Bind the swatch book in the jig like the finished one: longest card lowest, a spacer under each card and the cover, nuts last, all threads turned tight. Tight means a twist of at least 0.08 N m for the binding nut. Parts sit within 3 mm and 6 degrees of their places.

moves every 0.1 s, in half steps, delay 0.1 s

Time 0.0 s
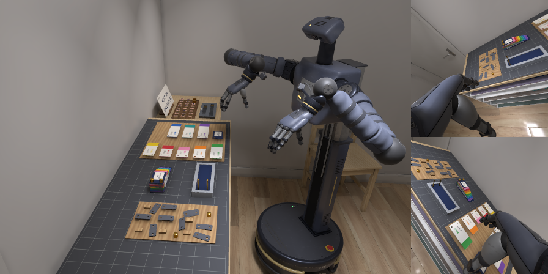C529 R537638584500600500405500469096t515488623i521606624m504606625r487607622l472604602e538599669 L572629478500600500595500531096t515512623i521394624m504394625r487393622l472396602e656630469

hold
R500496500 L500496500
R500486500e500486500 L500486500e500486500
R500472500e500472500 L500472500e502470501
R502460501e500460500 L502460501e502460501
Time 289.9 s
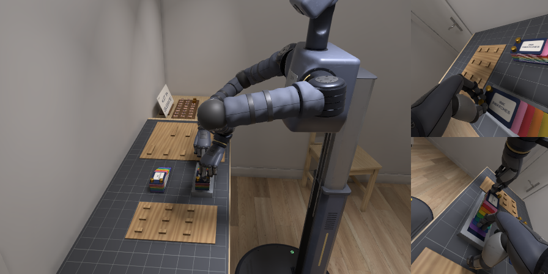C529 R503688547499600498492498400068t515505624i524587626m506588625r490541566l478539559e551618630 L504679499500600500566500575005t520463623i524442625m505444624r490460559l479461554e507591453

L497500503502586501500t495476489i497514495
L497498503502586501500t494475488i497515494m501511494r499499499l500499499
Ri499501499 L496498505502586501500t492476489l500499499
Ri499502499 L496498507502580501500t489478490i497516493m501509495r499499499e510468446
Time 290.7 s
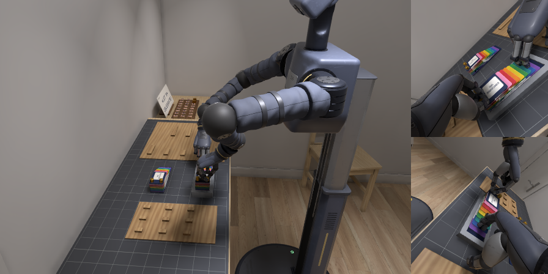C529 R503688547499600499492498400067t515505624i524588625m507587625r490541566l478539559e551618630 L504679498499600499597500477000t528455621i525443625m505452622r490457556l478459551e511584430

Rm500505501 Lt490490496m501503499
Lt489493498i498510497m501501500
L498498506t491495499i498508497m501499500r500500501
Lt489503501i499502499m500492502r500502503l500500503
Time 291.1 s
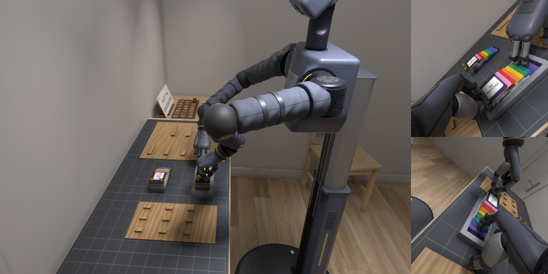C529 R503688547499600499492499400068t515505624i524588625m507588625r490541566l478539559e551618630 L504679499500600499597500476000t529455621i524443626m505453622r490457556l478459551e512584429

Rm500505502 Lt488513503i500494500m501484503r500501505l501502507
Lt488516503i500493500m501483504r500502505
Lt486517502i500493499m501483504l500501503
Lt492509500i499496499m502486502r500500502l500500502
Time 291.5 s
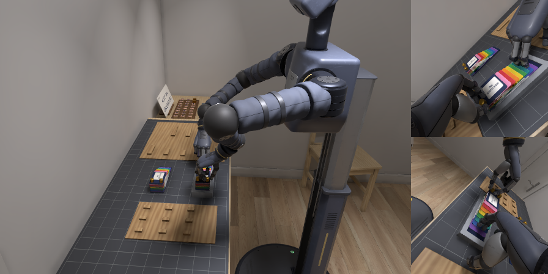C529 R503688547499600499492499400067t515505624i524588625m506587625r490541566l478539559e551618630 L505679499500600500597500476015t518469624i524436626m505441624r490459562l479461557e512584429

Lt497502500i499499500m502487502r500500502l500500502
Lt500499500m502487502r500500502
Rm500505501 Li500501500m502488502r500500502
Lt501499500m501490503r500500502
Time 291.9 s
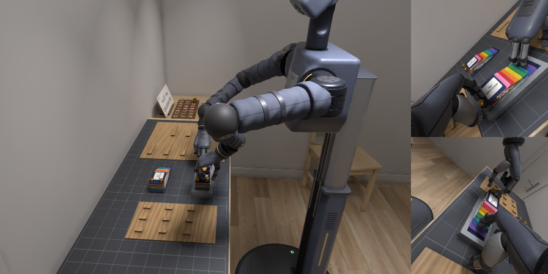C529 R503688548499600499492498400068t515505624i524588625m506588625r490541566l478539559e551618630 L505678499500600500597500476024t514473624i523434625m506435624r490459564l478461559e512584429

hold
Lr500501501
Lm501491503
L494504500m501491503
L497502501e504512493
L497498501m501492503e506514487
Rm501505501 L496494501e506510487
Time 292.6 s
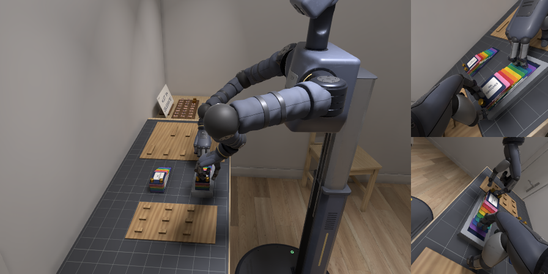C529 R503688548499600498492498400068t515505624i524588625m506588625r490541566l478539559e551618630 L505678499500600500597500476024t515472624i523435625m507432626r490460566l478461559e512585428

L494490498e505502491
L496486499m500498501
L498486499m499501500
L498486499m499506498
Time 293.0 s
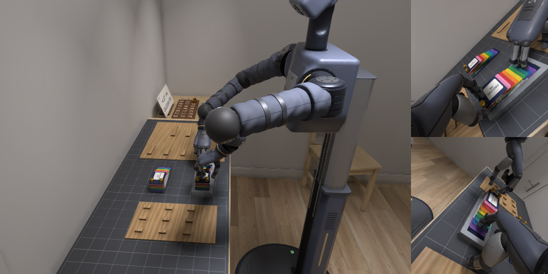C529 R503688548499600498492498400068t515505624i524588625m507589625r490541566l478539559e551618630 L505675499500600500597500476027t515472624i523435625m507426628r490460566l478461559e513585426

L498490499m499507497
Lm500505498
hold
L498500499m500501500
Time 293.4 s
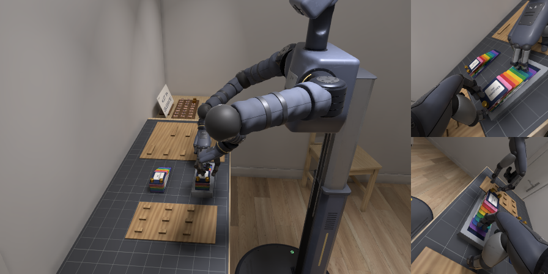C529 R503688548499600498492498400068t515505624i524588625m507589625r490541566l478539559e551618630 L505673499500600500597500476023t515472624i523435625m507434625r490460566l478461559e513584425

Rm499504501
Rm499504502 L498502499
L496508499
Rm500503502 L497514497
L497518497
L496518499
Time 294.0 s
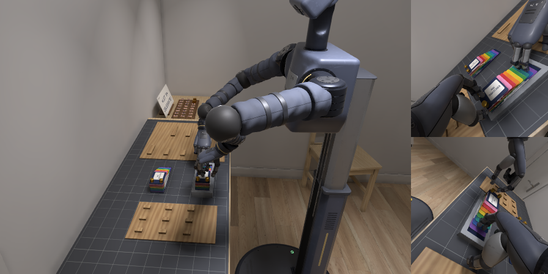C529 R503688548499600498492498400068t515505624i524588625m506588625r490541566l478539559e551618630 L505675499500600500597500476023t515472624i523435625m506434625r490460566l478461559e513585425

L497518501
Rm500504501 L500514500
L500510500
L500510500
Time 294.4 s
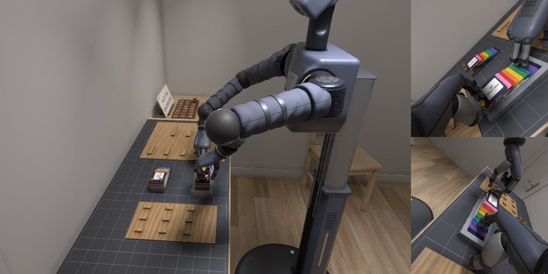C529 R503688548499600498492498400068t515505624i524588625m506588626r490541566l478539559e551618630 L504678499500600500597500476023t515472624i523435625m506435625r490460566l478461559e513587426

L498510499m500498501
hold
hold
L501504498m500496502
L501500498499496497500m500495502
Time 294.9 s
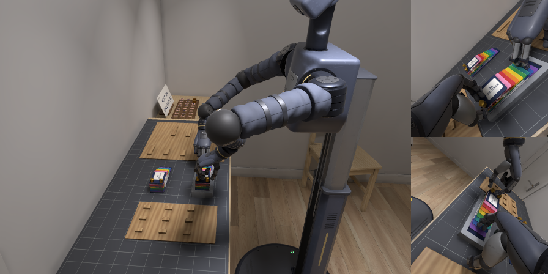C529 R503688548499600498492498400068t515505624i524588625m506588625r490541566l478539559e551618630 L504678499499600500597501476022t515472624i523435625m506437624r490460566l478461559e513588426

L498498499501472498500
L496496501501444498500
L496498501501420498500
L497500501500404500500m500501499
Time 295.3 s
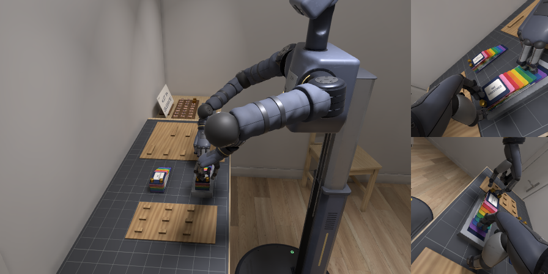C529 R503688547499600498492498400068t515505624i524588625m506588625r490541566l478539559e551618630 L504677499500600500600500498024t515472624i523435625m506432626r490460566l478461559e512591429

L498500499498398499500m500502499e492544569
L498500499498398499500e485510577
L496500501500396500500e491510564
L496500501500396500500e495508553
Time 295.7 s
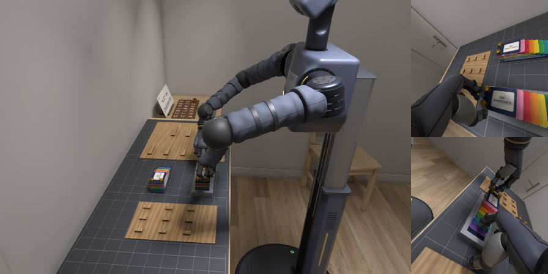C529 R503688548499600498492498400068t515505624i524588625m506588625r490541566l478539559e551618630 L504677499500600500575500566023t515472624i523435625m506434625r490460566l478461559e510599443

L499502497499398497500e490486547
L498500499500398500500e492482537
L498502499500398500500e499500515
L498506499500398500500e501504503
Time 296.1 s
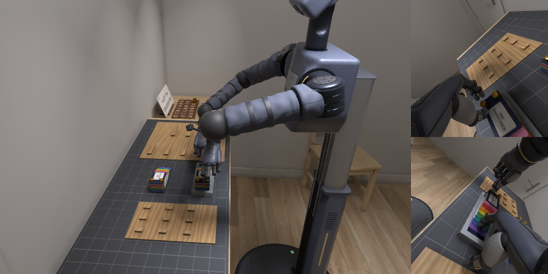C529 R503688548499600498492498400068t515505624i524588625m506588625r490541566l478539559e551618630 L504677499500600500506500600023t515472624i523435625m506434625r490460566l478461559e509599453

L497508497500398500500
L497506497501400498500
L499506497501412498500
L499502497500432500500
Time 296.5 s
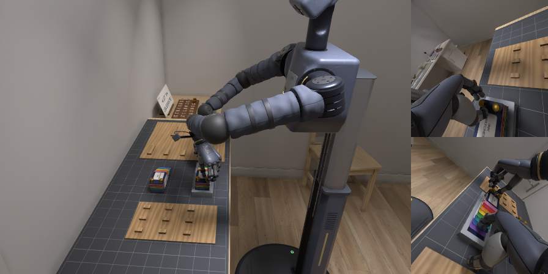C529 R503688548499600498492498400068t515505624i524588625m506589625r490541566l478539559e551618630 L504678499500600500434500575023t515472624i523435625m506434625r490460566l478461559e510602451

L499500497500462500500
hold
L499502502
hold
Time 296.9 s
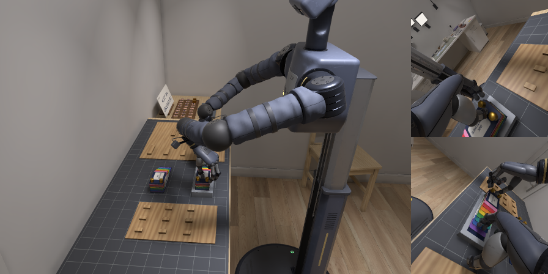C529 R503688548499600498492498400068t515505624i524588625m506588625r490541566l478539559e551618630 L504679498500600500413500549023t515472624i523435625m506434625r490460566l478461559e511604447

hold
hold
L497500501
L497498503
hold
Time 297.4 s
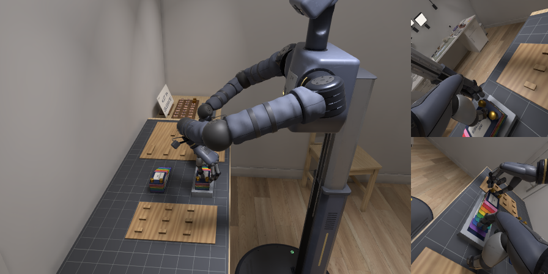C529 R503688548499600498492498400068t515505624i524588625m506588625r490541566l478539559e551618630 L504679499500600500413500550023t515472624i523435625m506434625r490460566l478461559e511604447

hold
hold
Lt500495500i500504500m500505500
hold
Li500504500m500505500
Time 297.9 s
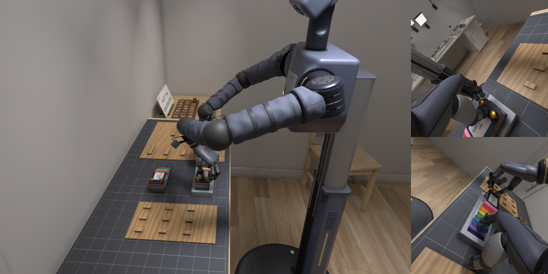C529 R503688548499600498492498400068t515505624i524588625m506588625r490541566l478539559e551618630 L504678499500600500413500550019t515470624i524437625m506436625r490460566l478461559e511604448

Rm500503501 Lt500496500i500504500m500505500
Lt500496500i500504500m500505500
Lt500496500i500504500m500504500
Lt501495498i500502499m500503498
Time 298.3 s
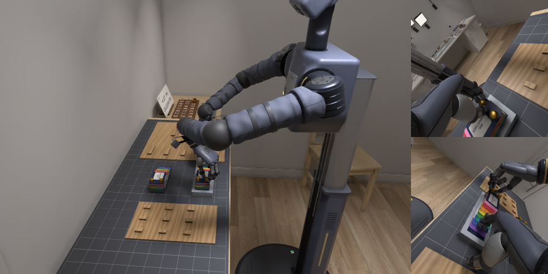C529 R503688548499600498492498400068t515505624i524588625m506588625r490541566l478539559e551618630 L504678499500600500413500550010t515466625i524441625m506441626r490460566l478461559e511604448

Lt502483493i499507497m500508495r500499498l501500498
Lt503476490i498510496m499511494r500500497
Rm500503502 Lt502480493i498508497m499509496r500500497l501500497
L498500499500514500500t502481493i498508497m499510496r500500497
L500500500500540500500r500500497l500500498
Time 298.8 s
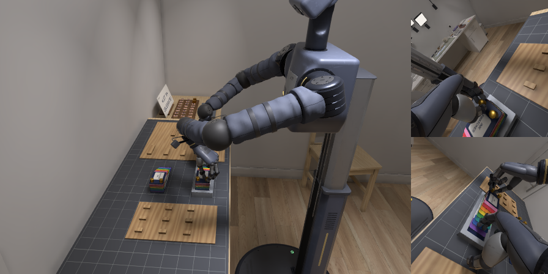C529 R503688548499600498492498400068t515505624i524588625m506588625r490541566l478539559e551618630 L504679499500600500414500551007t515464624i524442625m506442625r490460563l479461557e511604448

L500500500500568500500t502481492i498509497m500510495r500500497l500500498
L498500499500588500500r500500497l500500498
L496500499500598500500
L496500499499600502500t496479491i498513495r500499497l500499498
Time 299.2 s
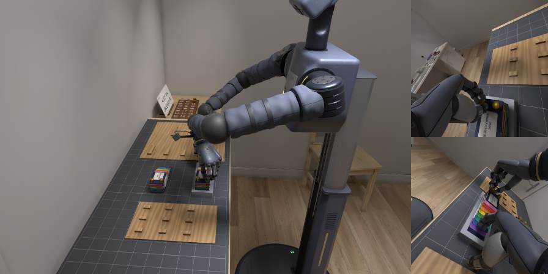C529 R503688548499600498492498400068t515505624i524588625m506589626r490541566l478539559e551618630 L504679499500600500454500589006t520463623i523441625m505444624r490460559l479461554e509601453

Rm500502501 L494500498499600502500t495476490i498516494m500508496
L494498500500602500500t494474488i497518492m500508496l500499498
L492498499500594500500t492476488r499499499
L494498498499578502500t489480490m501505497l500499499
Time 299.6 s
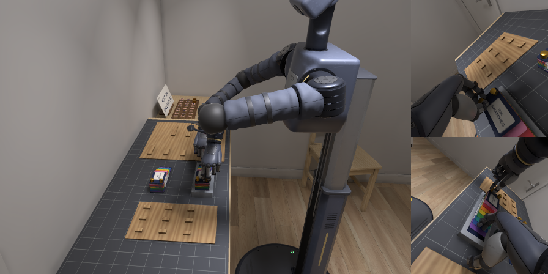C529 R503688548499600498492498400068t515505624i524588625m506589625r490541566l478539559e551618630 L504679500501600500528500596000t524459622i525441625m504449622r491459557l478459552e508595455

L494498500501554503500t488482491i496516493m501501499r499498499
L494500500502524501500t485483492m501498501
Lt484484492m501496503
L493498502500500500500t483484492m501495504
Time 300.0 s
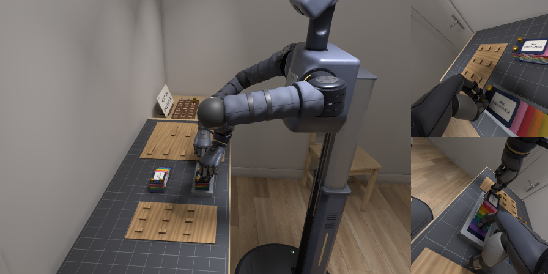C529 R503688547499600498492498400068t515505624i524588625m506588625r490541566l478539559e551618630 L505679499501600500557500582000t525459622i523440625m505452620r490457556l478458551e507590454

hold
Rm501502501 Lt485484492m501495503
Lt495492497i499509497m500498501
Lt508498500i500501500m500500499
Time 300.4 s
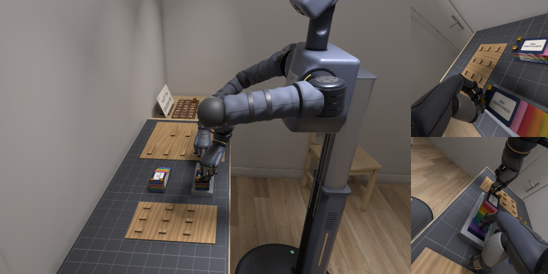C529 R503688547499600498492498400068t515505624i524588625m506589625r490541566l478539559e551618630 L505679499501600499557500582000t510460622i524439626m505451621r490457556l478458551e507590454

L491500501t512500500i500499500m500499500
Lt508500500i499497500m500497500
Rm500502501 Lt505501499i499496500m500495501
Ri499500500 Lt501505500i500494500m500489503r500501502l500501501
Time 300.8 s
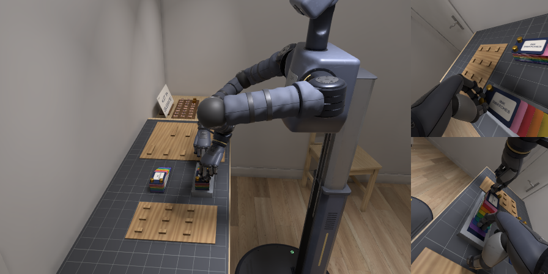C529 R503688547499600498492498400068t515505624i524588625m507588625r490541566l478539559e551618630 L504679499501600499558500582005t521463623i524436626m505451620r490457556l478458551e507590454

Lt497508501i500497500m501484505r501503503l500501504
Lt495507501i500500499m501482505r500502506l500501503
Lt495504501m502485504r500501504l501501505
Li500501500m501496501l501501504
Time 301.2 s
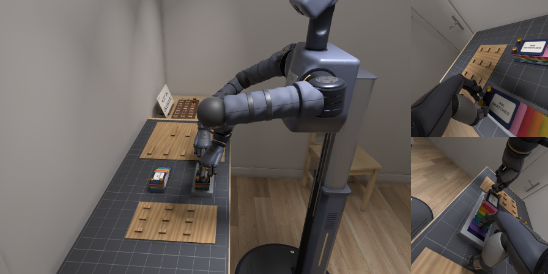C529 R503688547499600498492498400068t515505624i523588625m507588625r490541566l478539559e551618630 L504679499500600500557500582023t518471624i523433625m506433625r490460561l478460554e507589454

Lt498501500m500502500r500500502l501501504
Lm500505499r500500502l500500502
Lr500500502
Lr500500502l500500501
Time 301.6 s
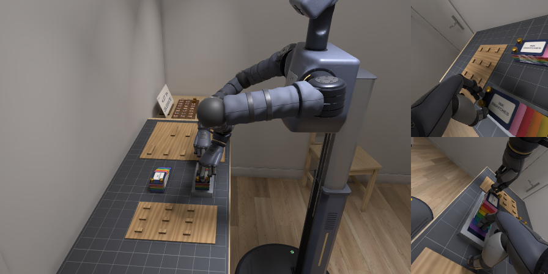C529 R503688547499600498492498400068t515505624i523588625m506588625r490541566l478539559e551618630 L504678499500600500557500582023t516472624i523434626m506433625r490460564l478461559e507589454

Lr500500502
L498500499500486500500
L498500499500458500500
L498502499500432500500
L498502499500412500500
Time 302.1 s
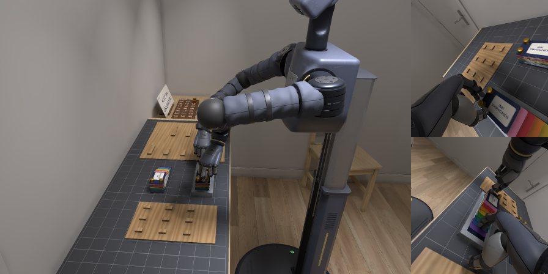C529 R503688547499600498492498400068t515505624i523588625m506588625r490541566l478539559e551618630 L504678499500600500544500590023t516472624i523434626m507434625r490460566l478461560e507591455

L499502497500402500500
L499502497500400500500
L499502497500400500500
L499500497500400500500e507520479
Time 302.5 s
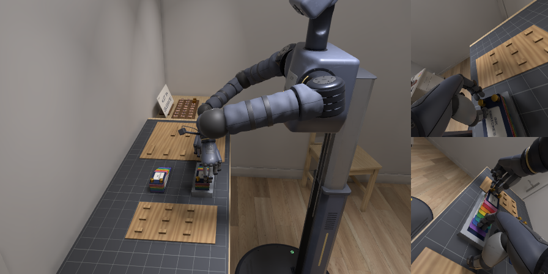C529 R503688547499600498492498400068t515505624i523588625m507589625r490541566l478539559e551618630 L504679499500600500475500597023t516472624i523434626m507434625r490460566l478461560e509599454

Rm499501502 L499500497500408500500
L500500500500422500500
L501500498500448500500
L498502499502478501500
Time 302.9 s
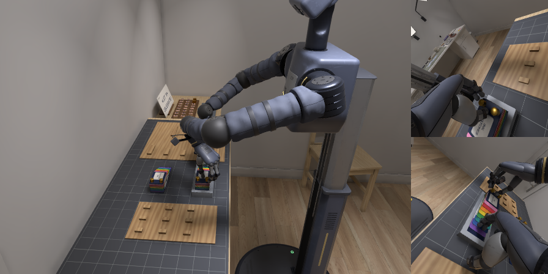C529 R503688547499600498493498400068t515505624i523588625m506588625r490541566l478539559e551618630 L504679499500600499419500558023t516472624i523434626m507434625r490460566l478461560e510604449

Rm500502501
L497500501500500500500
hold
Rm500502501
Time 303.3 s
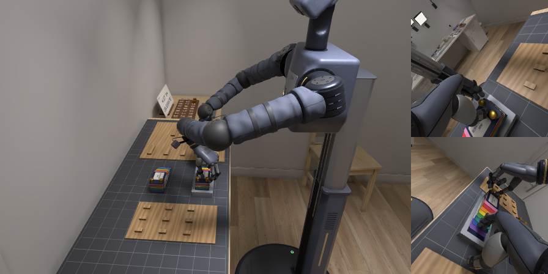C529 R503688547499600498493498400068t515505624i523588625m506588625r490541566l478539559e551618630 L504679499500600500413500549023t516472624i523434626m507434625r490460566l478461560e511604447

Lt499496500i500506500m500504500
hold
Li500506499m500504500
Lt500497500i500506499m500505500
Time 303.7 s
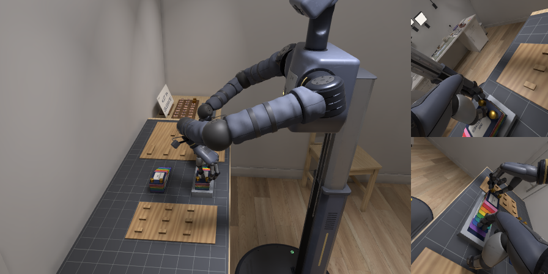C529 R503688547499600498493498400068t515505624i523588625m506588625r490541566l478539559e551618630 L504679499500600500413500549016t515469624i523439626m507438625r490460566l478461560e511604448

Lt500497500i500504500
Lt500497500i500499500m500502500
Lt500499500m500499500
Lt501490497i499506498m499506498r500500499l501500499
Lt502479492i498512496m499512495r500500497l501500497
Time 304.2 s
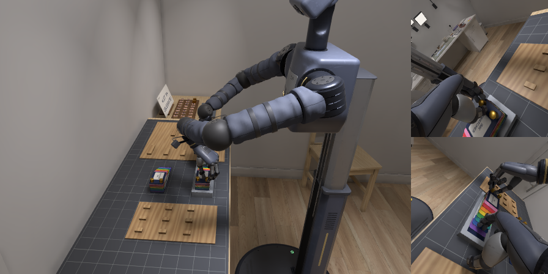C529 R503688547499600498493498400068t515505624i523588625m506588625r490541566l478539559e551618630 L504679499500600500413500550012t515467624i524441625m507440626r490460566l478461560e511604448

Lt502479492i498512496m499512494
L500500500500516500500i498511496r500500497l501500497
L498500499500542500500r500500497l501500498
L497500501500568500500m500510496l500500498
